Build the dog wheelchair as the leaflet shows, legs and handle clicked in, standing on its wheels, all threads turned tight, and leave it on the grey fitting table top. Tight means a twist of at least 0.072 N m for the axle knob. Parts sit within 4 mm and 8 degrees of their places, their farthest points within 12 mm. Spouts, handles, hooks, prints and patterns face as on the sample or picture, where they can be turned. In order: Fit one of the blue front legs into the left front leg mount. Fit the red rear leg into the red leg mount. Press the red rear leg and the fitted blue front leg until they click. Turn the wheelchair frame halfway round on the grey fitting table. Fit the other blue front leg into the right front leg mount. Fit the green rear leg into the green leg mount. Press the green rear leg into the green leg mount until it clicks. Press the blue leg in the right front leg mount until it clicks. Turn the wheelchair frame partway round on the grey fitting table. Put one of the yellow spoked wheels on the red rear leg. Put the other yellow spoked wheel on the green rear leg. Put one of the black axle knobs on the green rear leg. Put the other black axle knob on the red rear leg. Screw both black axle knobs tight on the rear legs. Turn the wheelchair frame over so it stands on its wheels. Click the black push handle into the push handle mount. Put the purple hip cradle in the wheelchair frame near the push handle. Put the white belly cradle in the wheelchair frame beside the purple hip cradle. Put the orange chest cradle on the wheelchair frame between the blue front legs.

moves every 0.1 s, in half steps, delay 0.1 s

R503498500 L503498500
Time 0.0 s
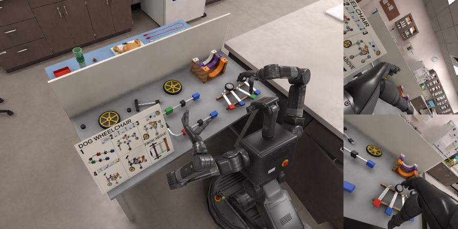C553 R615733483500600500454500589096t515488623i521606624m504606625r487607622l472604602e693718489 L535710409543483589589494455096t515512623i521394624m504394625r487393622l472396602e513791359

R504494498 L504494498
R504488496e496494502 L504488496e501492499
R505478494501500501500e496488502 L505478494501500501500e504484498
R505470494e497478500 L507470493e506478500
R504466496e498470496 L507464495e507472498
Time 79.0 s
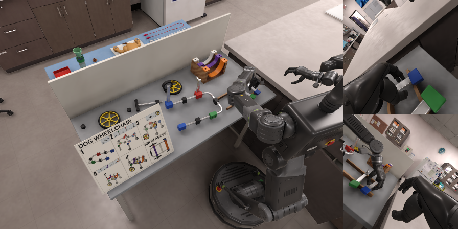C553 R701747516467588534439453564057t515511624i524582626m506582625r490540566l479539560e788703432 L653784527500600500418500443029t515475624i524431626m506431626r490459566l479461560e592719451

Lt500495500m500505500
Lt500496500i500507500m500506500
Lt500496500i500507500m500506500
Lt500501500i500502499m500506500
Lt500494498i499505498m500502498l500500499
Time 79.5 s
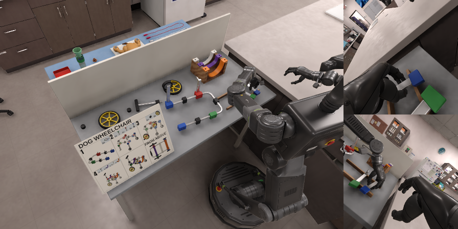C553 R701747516467588534439453564057t515511624i524582626m506582625r490540566l479539560e788703432 L653783527500600500418500443018t515472625i524440627m506439626r490459566l479461560e592719451

Lt502481494i498509496m500506496r500500498l500500498
Lt503469489i497514495m500511494r500500497l501500497
Lt504468487i497516494m499513494
Lr500500497l501499497
Li498517494m499514494r500500497
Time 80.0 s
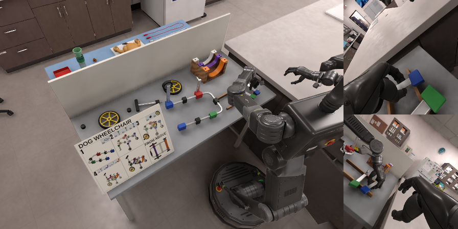C553 R701747516467588534439453564057t515511624i524582626m506582625r490540566l479539560e788703432 L653784527500600500418500443015t515469624i523440626m506439625r490459563l479461557e592719451

Ll500500498
Lr500500497l500500498
hold
R496500496t500503500i500498500m500497500 Li496517493r500499497l500499498
R483506490504496496500t500509500i500492500m500491500 L500490497
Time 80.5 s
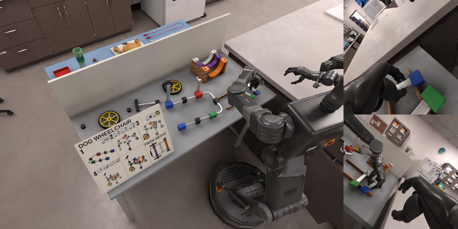C553 R701747516467588534439453564057t515511624i524582626m506582625r490540566l479539560e788703432 L653783527500600500418500443015t515469624i525440626m507439625r490460559l479460554e592719451

R465514482508490491500t500512500i500489500m500488500 L500478497l500499498
R446520476511484488500t500507500i500492500m500496500 L499466499m499515493r499499498
R437524475512478484500t501510499i500495499m500495499r500500499l500500499 L499458499
R437526483512472481500t500499500i500497500m500497500r500499500l500499500e482522543 L497450497
R443522491510468483500t500502500i500497500r500499500e478518548 L493446493504500498500
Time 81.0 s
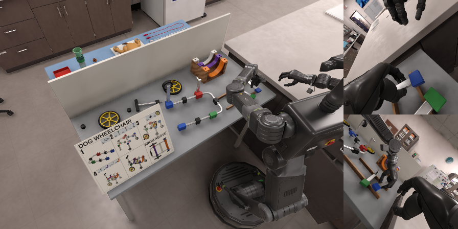C553 R689752511472589537426455550033t515523624i524571625m506572625r490540566l479539559e785708437 L653776527500600500418500443015t515469624i525441626m508439626r490458556l478459552e590716451

R450520498506466484500t500509498i500493499m500495498r500500499l500500499e477512549 L487442488508500497500
R456518503505466483500t502526493i499486497m499488496r500500497l501500498 L481438483511500497500
R459518506503466484500t500501500i500499500m500499500r500501500l500501500 L476436476514500494500
R459516506502464486500t499492502i500505501m500504502l500500501 L472436469517500494500t506470487m498515492r500499499l500499499
R458514505502464486500r500500502 L469440466515500495500e430476476
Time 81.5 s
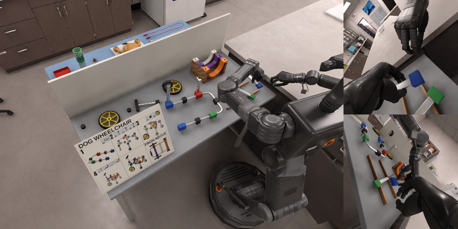C553 R677759512474591533409466522013t516536622i523563624m506564624r490540565l479539559e778714450 L649761524503600509418508443015t515469624i525441626m508439626r490458556l478459552e576711450

R458514505502464486500r500500501 L467442468515500495500
R456514506501464484500 L466442466515500495500
R458512508499464486500 L467442465515500495500
R456512506498464485500 L464442465515500495500
R454510506498464485500 L466444466515500495500
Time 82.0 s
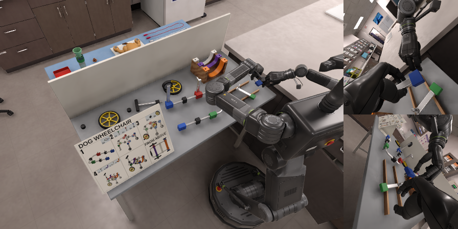C553 R665764514478595524403480487030t515524624i523569625m506569625r490540566l478539560e762725464 L640744515508596526419521445015t516469624i525441626m507439625r490457555l478458551e556705440

R452508505497464486500 L466444466514500494500
R452508505497464486500 L466444466515500495500
R452508505497466486500 L467442465515500495500
R451506507497466486500 L467442465515500495500
R449504505495466485500 L467442468515500495500
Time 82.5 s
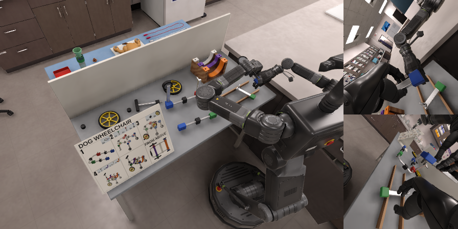C553 R654766515483597515409491459030t515524624i523569625m506569625r490540566l478539560e746728475 L632731507512592538420532448015t516469624i525441626m507439625r490457555l478458551e546703431

R449502505494466486500 L467444468515500495500
R452502505494466486500 L469444469515500495500e464478459
R452504505494466486500 L470446467514500497500e467478459
R455504505492468485500 L475452471511502497500
R459502506494470486500 L480460477511502497500
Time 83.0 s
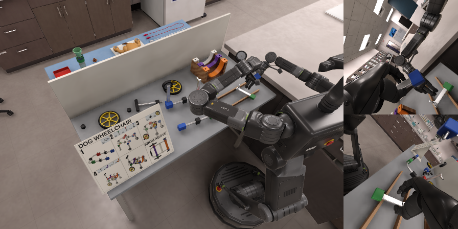C553 R641768517493600505427498432030t515524624i523569625m506569625r490540566l478539560e722725485 L624716500516585550422542453015t516469624i525441626m507439625r490457555l478458551e536699420

R471502506494478489500 L487472485508500497500
R482500502495486493500 L492478488
R493498499498492496500 L498488493503500500500
hold
hold
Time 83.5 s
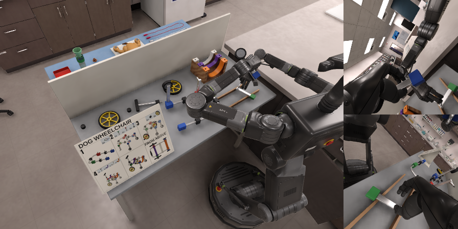C553 R635769518501600500438500422030t515524624i523569625m506569625r490540566l478539560e704720488 L621711497518582555423546456015t516470624i525441626m507439625r490457555l478458551e533697415

hold
L501498499
hold
L501498499
R504498498
L504498498
hold
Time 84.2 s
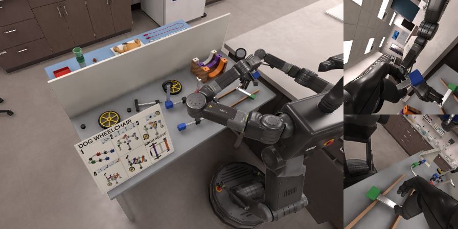C553 R635769518500600500438500422030t515524624i523569625m506569625r490540566l478539560e704720488 L621711497518582554423546456015t516470624i525441626m507439625r490457555l478458551e533697415

hold
hold
R501510499
R503526500
R504540498
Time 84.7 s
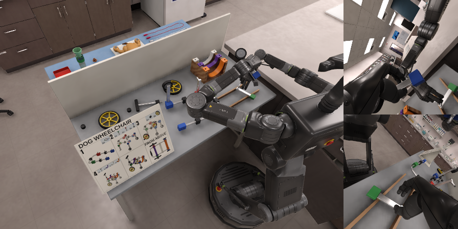C553 R635770518500600500438500422030t515524624i523569625m506569625r490540566l478539560e704720488 L621711497517582554423546456015t516470624i525441626m507439625r490457555l478458551e533697415

R503546497501500501500
R503540497
R501532499
R501526499
R501522499
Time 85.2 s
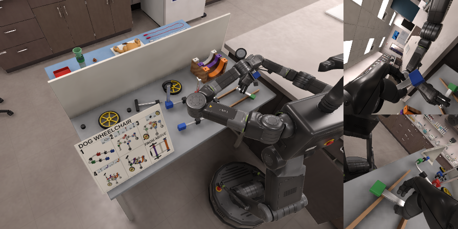C553 R636781518500600500438500422030t515524624i523569625m506569625r490540566l478539560e702724486 L621711497517582554423546456015t516470624i525441626m507439625r490457555l478458551e533698415

R501512499
Lt505470487m498514494
hold
hold
Rt500505500i500495500m500495500
